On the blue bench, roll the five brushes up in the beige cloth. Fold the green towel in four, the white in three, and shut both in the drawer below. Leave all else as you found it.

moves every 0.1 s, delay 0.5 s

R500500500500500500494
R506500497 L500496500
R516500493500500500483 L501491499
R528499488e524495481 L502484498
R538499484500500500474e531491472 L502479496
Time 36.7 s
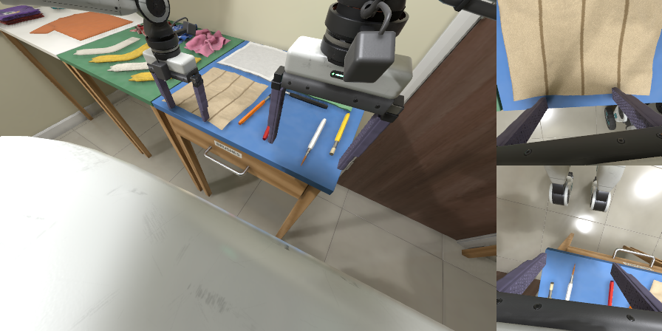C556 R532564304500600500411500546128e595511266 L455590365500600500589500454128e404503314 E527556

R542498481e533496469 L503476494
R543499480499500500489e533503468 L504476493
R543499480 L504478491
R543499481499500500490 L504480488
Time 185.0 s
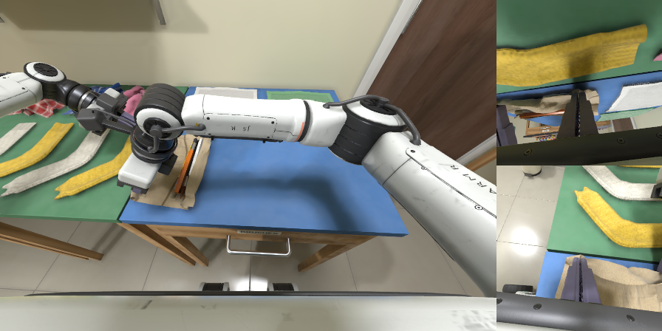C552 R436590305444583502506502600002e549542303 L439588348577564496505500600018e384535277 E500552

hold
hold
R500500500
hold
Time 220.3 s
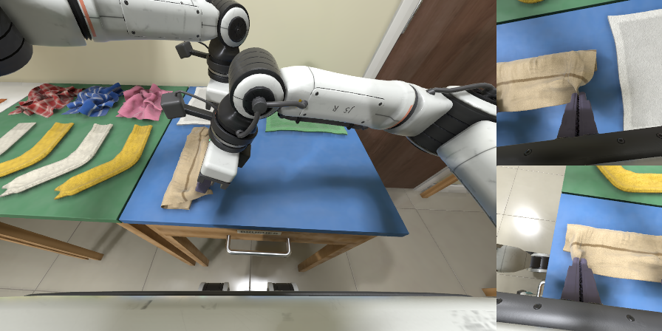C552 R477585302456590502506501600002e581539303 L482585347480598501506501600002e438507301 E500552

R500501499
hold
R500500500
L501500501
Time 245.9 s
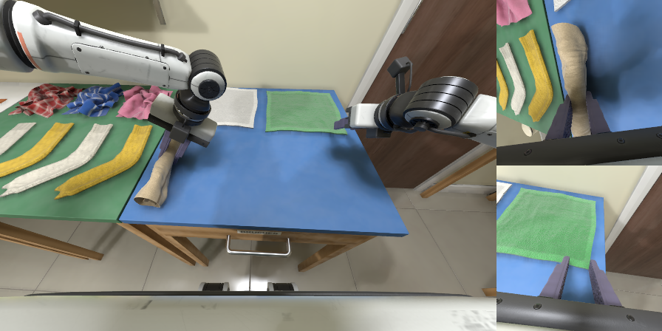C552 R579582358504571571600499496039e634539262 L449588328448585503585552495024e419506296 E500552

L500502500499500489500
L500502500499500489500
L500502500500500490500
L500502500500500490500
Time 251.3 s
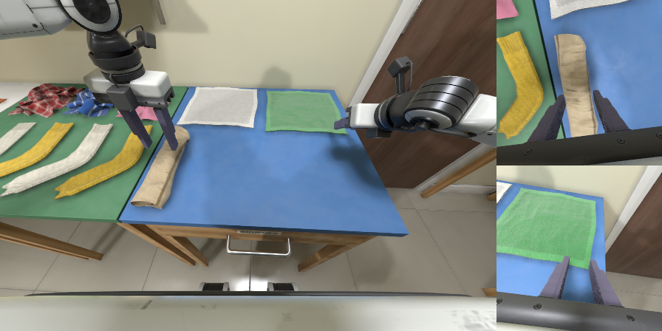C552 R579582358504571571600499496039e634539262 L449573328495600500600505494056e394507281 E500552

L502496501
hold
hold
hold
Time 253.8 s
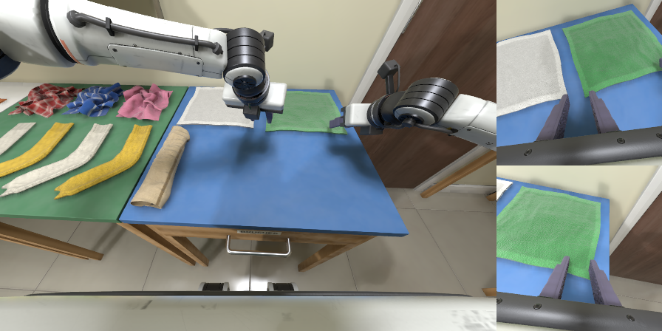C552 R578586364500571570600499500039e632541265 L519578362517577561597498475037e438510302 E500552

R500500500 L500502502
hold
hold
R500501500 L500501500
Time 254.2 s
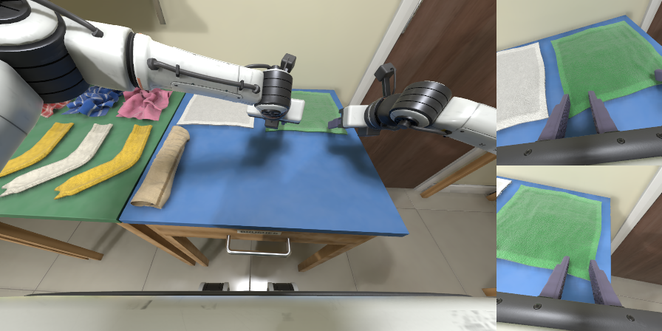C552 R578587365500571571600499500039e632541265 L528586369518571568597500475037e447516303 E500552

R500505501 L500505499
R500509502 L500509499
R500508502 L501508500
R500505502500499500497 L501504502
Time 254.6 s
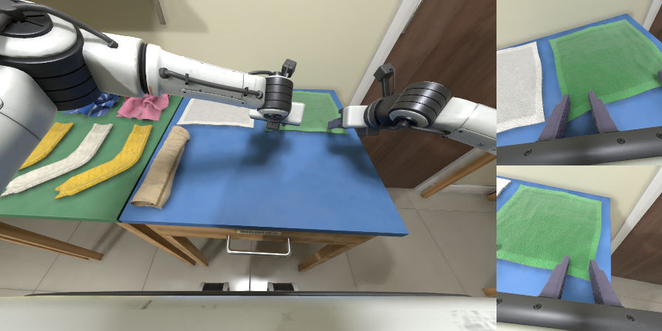C552 R578587365500571570600499500039e632541265 L528587370518571568597500475037e448517304 E500552

R500505502 L500503502
R500505502 L500504502
hold
R500505501499500500490 L500504502500500500493
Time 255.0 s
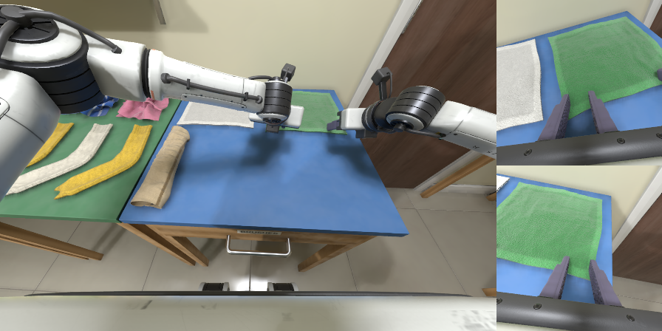C552 R578590366500571571600499500039e632542266 L529590370518571568597500475037e448518304 E500552

R500505501 L501504501
R499505501499501500496 L502504501499499501490
R498506501
R498506501499500500494 L502504500499500500490
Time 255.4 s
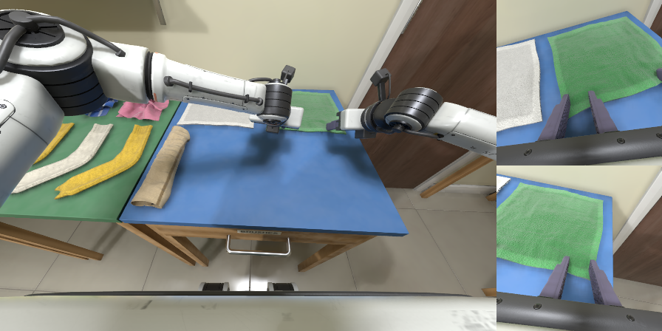C552 R578590367500570571600499501036e632543266 L529590371518571569597500475037e448519304 E500552

R498506500 L503504500
R498506500499500500495 L502505500500500500497
R497507500 L503505500
R498507500499500500495 L502505500499500500495
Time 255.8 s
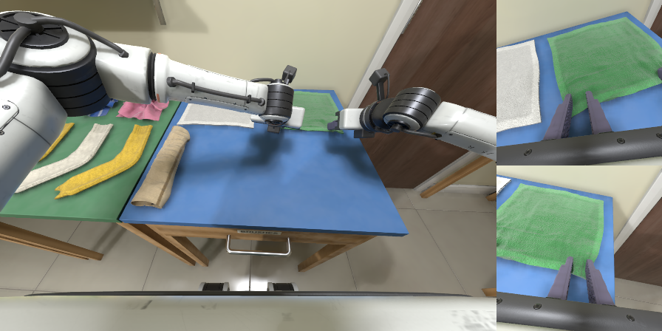C552 R577590367500570571600500501025e631543267 L529590371517570569597500475027e449519304 E500552

R497507500 L503505500
R498508500498500500496 L503505500499500500497
R497508500 L503506500
R497508500 L503506499
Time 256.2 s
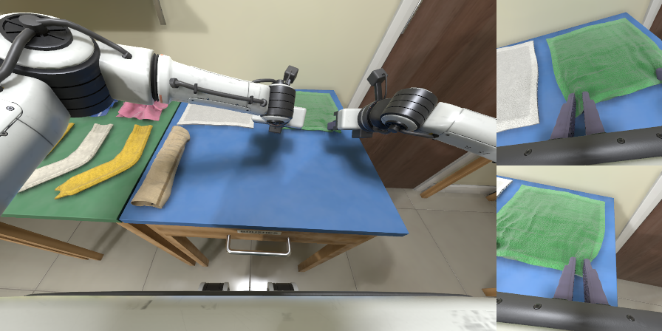C552 R576590368500570572600500501015e631543267 L531590371518570569597500475014e450520304 E500552

R497508501 L503506499
R497508500 L504507500
R497508500498500500490
R498509500 L502506499
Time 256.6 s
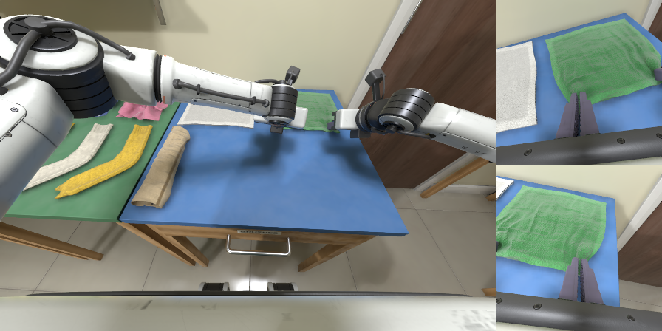C552 R576590368500570572600500501006e630543268 L532590371518570569597500475005e451520304 E500552

L501507499
hold
hold
R500504497 L502502497497500501500
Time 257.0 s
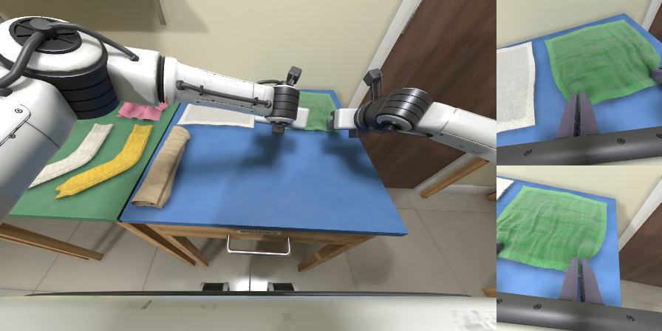C552 R575590368500570572600499501004e630544269 L532590371518569570597500475005e452520304 E500552

R500499494497500501500 L503497493496501501500
R503494488495500501500 L505492487496501500500
R507491482494500501500 L506489483496500500500
R510491480495500500500 L509490480496500500500
R513493480495500500500 L512493479496500500500
R513495479495500500500 L513495479496500500500e510492497
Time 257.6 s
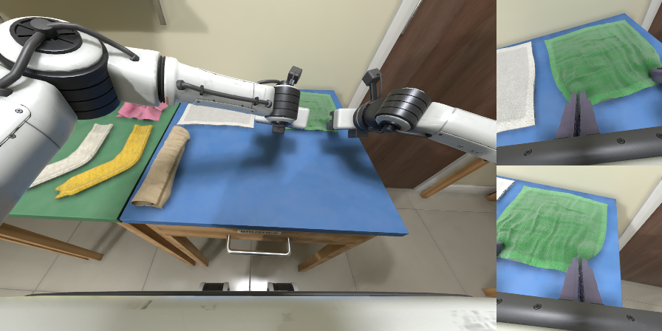C552 R574590367500570571600500501004e630543268 L533590370517571568597500475005e452520304 E500552

R513496479495500500500 L513495479497500500500
R511496478495500500500 L511496478496500501500
R510496477494500501500 L509496477495500501500
R509497477492500501500 L510496476494500500500
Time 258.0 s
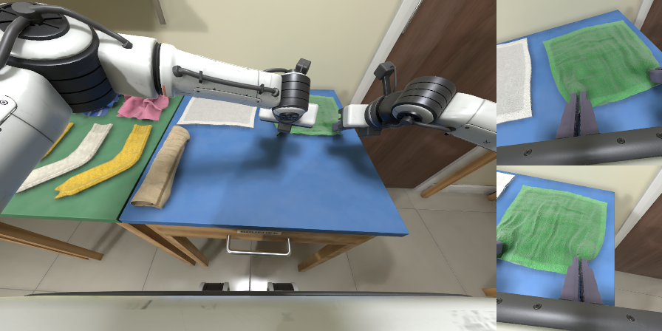C552 R578586360499575566600501501004e633540263 L536586362518575564597499474005e453517303 E500552

R509497476492500500500 L509497476493500500500
R508497476492500500500 L508497476492500500500
R507497476492500500500 L508497475492500500500e506494497
R506497475491500500500 L506497475493500501500e506494497
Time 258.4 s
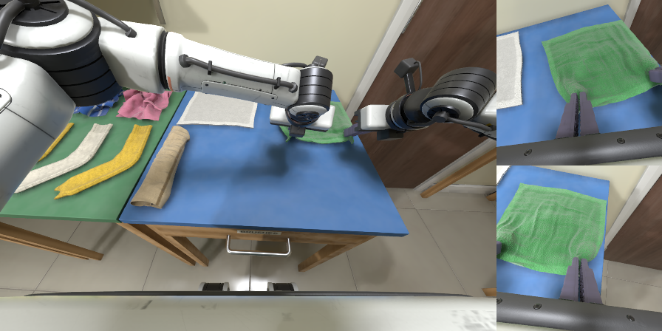C552 R583584350499580560600501501004e637537256 L541584353517578560597498475005e457514302 E500552

R505497475491500500500 L505496475493500501500
R504496475491500500500 L503496475491500500500
R502495474491500501500 L502495475490500499500
R501494474490500501500 L501494474490500499500
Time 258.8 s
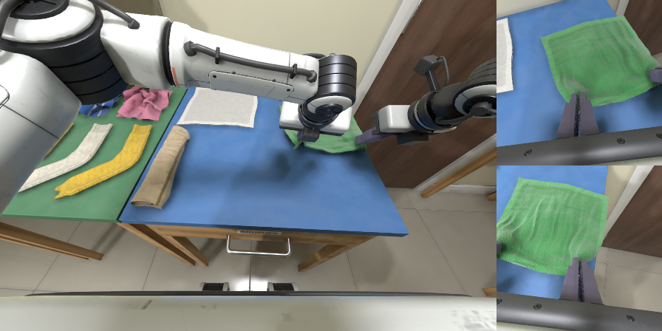C552 R587583340498586550600502501004e639535251 L545582342517584551597495475005e460513301 E500552

R500493475490500500500 L500494474491501499500
R500493476490500500500 L500493475491501498500
R499492475490500500500 L499492475490500498500e495496500
R499491475490500500500 L499491475490500499500e496497500
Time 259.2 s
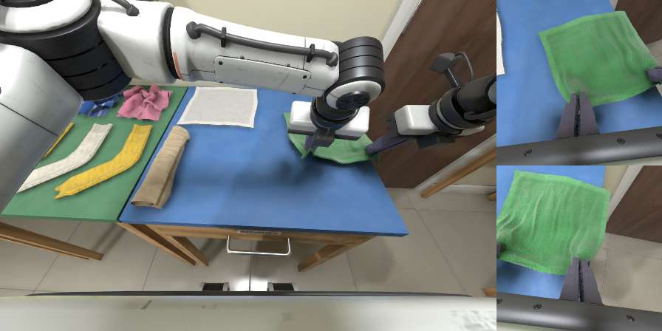C552 R588581329498592539600502501004e640534248 L547580331517590541597493476005e461512301 E500552

R498491476491500500500 L499490475491500499500e496498500
R498492478492500501500 L498492477491500499500
R498492480492500501500 L497492481492500499500
R498494485493500500500 L497494485494500499500
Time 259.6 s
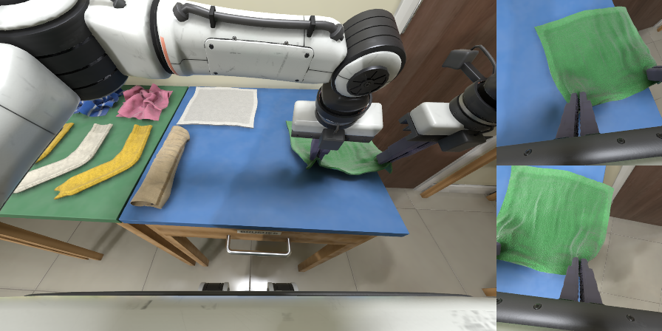C552 R589578318497597525600503500004e640533247 L547577320519594527596487476005e458511301 E500552

R498496490495500500500 L497495489496501499500
R499497494
R500499498 L500499499499500500500
hold
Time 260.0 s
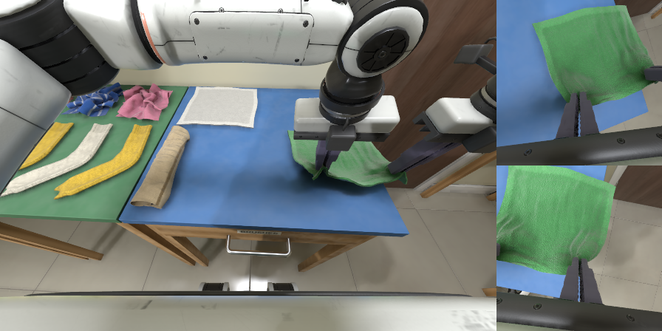C552 R588574307496599513600504500004e640531248 L546573310521597515596482479005e457511301 E500552

hold
hold
R499497497499500500500 L499498496499500500500
R498494493498500500500 L499496491498500499500
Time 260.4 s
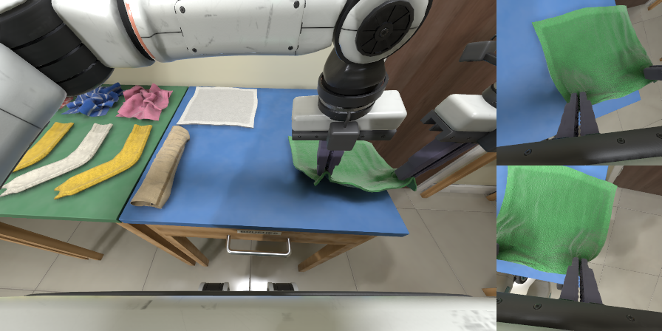C552 R587572303496600507600504500004e639531249 L545572306522597510596480479005e455511301 E500552

R498491489497501500500e499494500 L498493487496500498500
R498490486496501500500 L498491484495500498500
R498489484496500500500 L498490483495500499500
R499489484495500500500 L499490483496500499500
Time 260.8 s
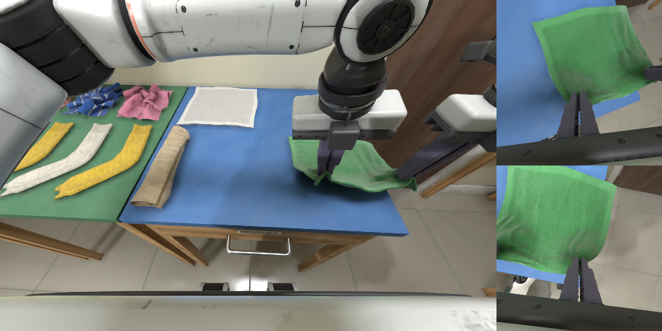C552 R587572303496600507600504500004e639531249 L545571305522597509596480479005e455511301 E500552

R499488485495500500500 L499489484496500499500
R499489487495500500500 L499489487497501500500
R500493497495500500500 L500493497497501500500
R501498509496500500500 L502498507497500499500
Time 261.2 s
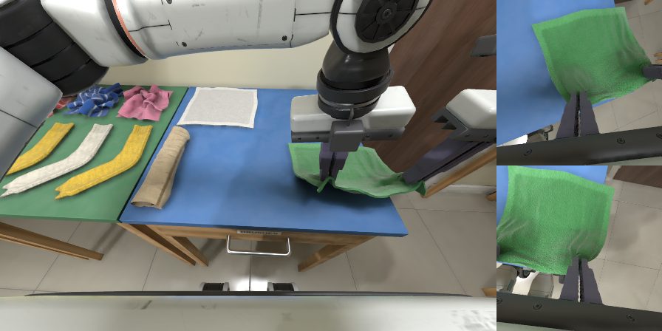C552 R586568297496600502600504499004e639530249 L544568299524597503595477480005e454511302 E500552

R501501516497500500500 L502501515
R502502517498500500500 L501502518499500499500
R502503517498500500500e495498512 L501502518499501499500
R501503517497500500500e495496512 L501503518498500499500
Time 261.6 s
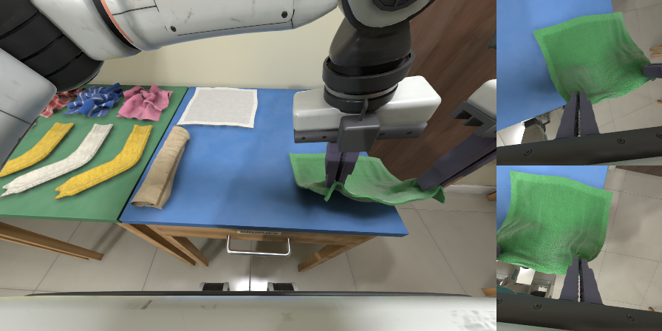C552 R586564293496600495600504499004e639529251 L544564294525597498595475481005e453510302 E500552

R501503516e495497511 L501504516498500499500
R501504514498500500500e496499509 L501504514499500499500
R501503510 L501503511499500499500
R501502508499501500500 L501502508
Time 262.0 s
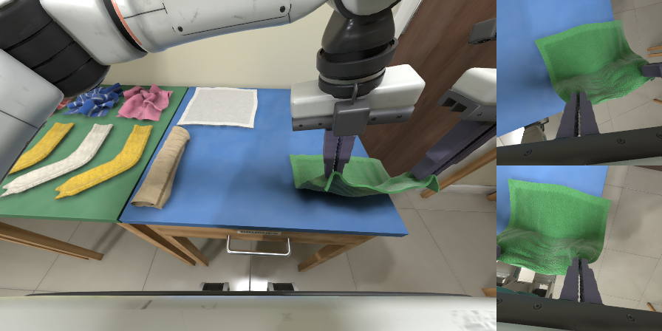C552 R587564300496599490600504499004e636528257 L545564301526596495594473481005e453513302 E500552

hold
hold
L500500500
hold
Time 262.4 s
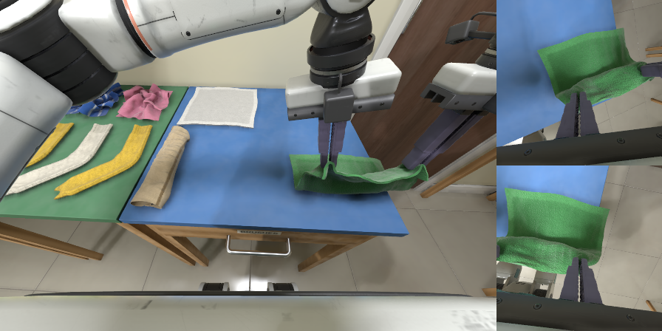C552 R587565306496599487600504499004e634527261 L545566307528596493594471482005e453515303 E500552

hold
hold
R500501503497500500500e498497504 L500501503498500499500
R500502506495500501500e495492508 L500502507495501497500
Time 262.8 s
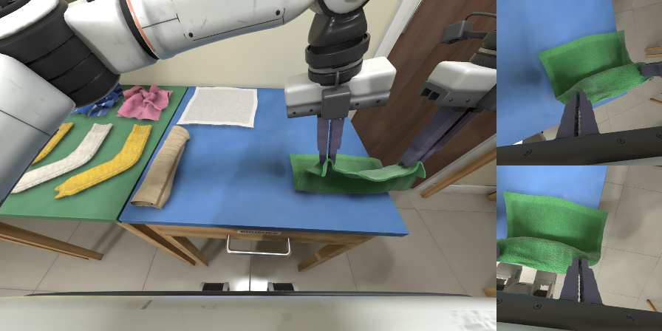C552 R587566307496599486600504498004e634527262 L545566308528596493594471482005e453515303 E500552

R500504510493500501500e493490511 L500504510493502496500
R502506511491500500500e490492516 L501506511492502496500
R502507511491500500500e489492517 L501507512492501496500
R501507511491500500500e489491515 L501508512492501496500
R501507511492500500500e487491517 L500508511493502496500
R501508511492500500500e487493516 L500508510493502496500
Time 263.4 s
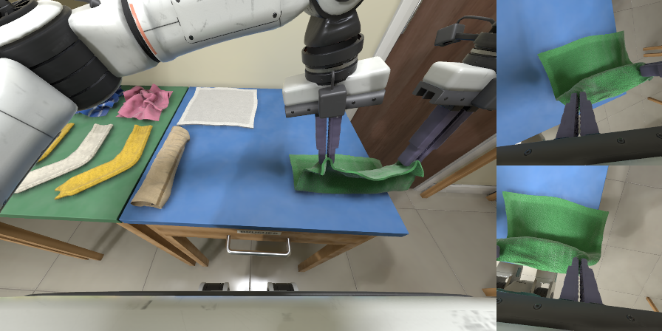C552 R587567309495598481600505498004e632525265 L545567310530595488593468483005e453519304 E500552

R501509511493500501500e487495516 L501508511493501496500
R501509511493500501500e486494515 L501509511494501496500
R502510510493500500500e485495516 L500510510495502497500
R501510510494500500500e485497516 L500510510494502497500
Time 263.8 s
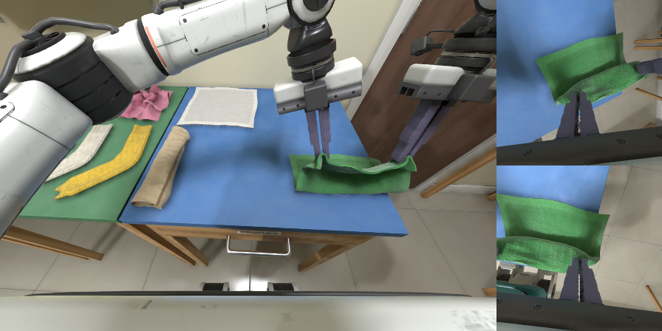C552 R588570313495594467600505497004e627521273 L546570315536590476591460485005e454525304 E500552

R501511509494500500500e485499515 L501510509494502497500
R501512508494500500500e484499515 L501512509495502497500
R501513507494500500500e484500514 L501512508495501497500
R500513507495500500500e485503513 L500512507495501498500
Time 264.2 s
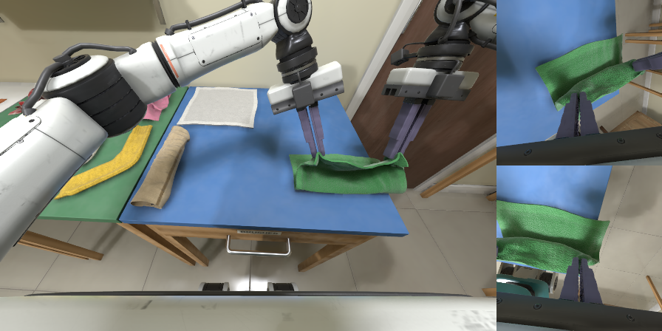C552 R588573318494590456600505497004e621519280 L546573320540585466588454487005e456530304 E500552

R500512506496500500500e488506510 L500512507496501498500
R500512504497500500500e490505508 L501511505497501498500
R500509503498500500500e492502506 L501509503498501499500
R500506502 L500506502499501499500
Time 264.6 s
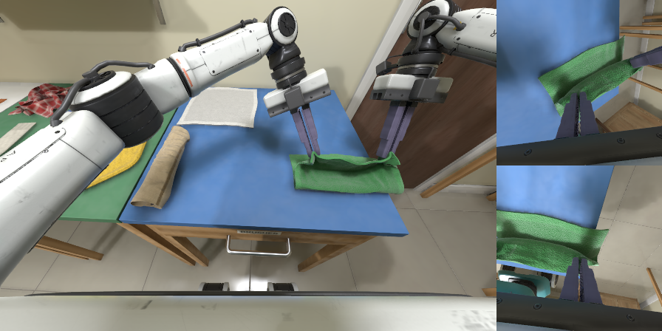C552 R589578322494585447600505496004e614519286 L546578324542580458585449488005e462534303 E500552

hold
R500502500499500500500 L500501501500500500500
hold
R500500500
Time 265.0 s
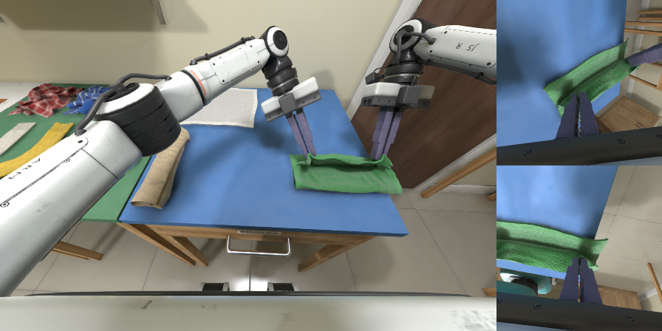C552 R589584324494582442600505496004e609520290 L546583326544576452583445490005e468536301 E500552

R500499500500500500510 L500500500500500500504
R501499500500500500504 L499500500
R502500500500500500509 L498499500499500500508
R502500500 L498499501
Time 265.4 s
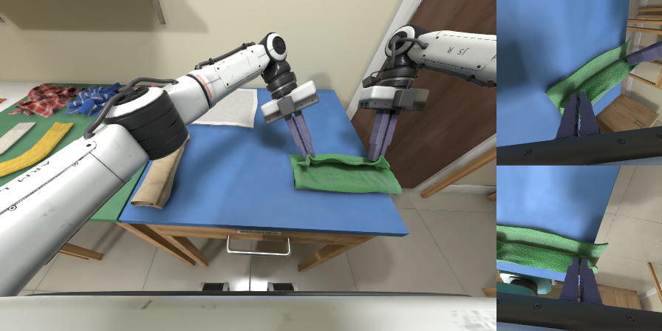C552 R589585324494581441600505496004e608521291 L546584327544575451583445490005e469537301 E500552

R502500500500500500505 L498499500500500500507
R503500500 L498499500
R503500500500501500513 L497500501500500500506
L498500501
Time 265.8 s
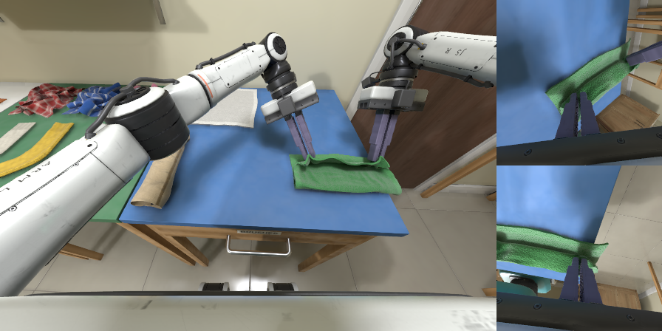C552 R589585324494581441600505496009e608521291 L546584327544575451583445490013e469537301 E500552

R502500501500500500500 L498500500
hold
L499500500
hold
